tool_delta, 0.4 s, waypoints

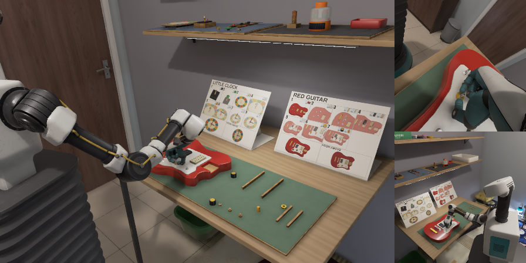R -144 671 1151, -1 100 0, -84 0 55, 5, tips 17 32 106, 18 61 107, 7 43 74, -10 40 66, -21 39 60. Base. Camera 1504, -3 41 91, 100 8 0

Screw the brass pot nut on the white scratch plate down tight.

R500499500501499530495t501510496i502489495m500500495r500500495l501501496 B500500500
